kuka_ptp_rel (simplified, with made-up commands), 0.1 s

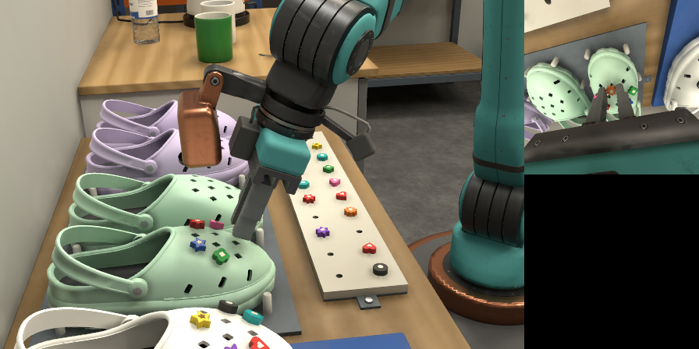R joints -65 7 99 -20 61 54, 429 618 97, 38 8 -92, -31 95 -4, 17. Camera 264 1239 446, 20 -89 -41, -98 -21 -3

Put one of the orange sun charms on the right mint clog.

PTP_REL {A1 0.06, A2 0.07, A3 0.20, A4 -0.04, A5 -0.28, A6 0.05}
GRIP(0.5)
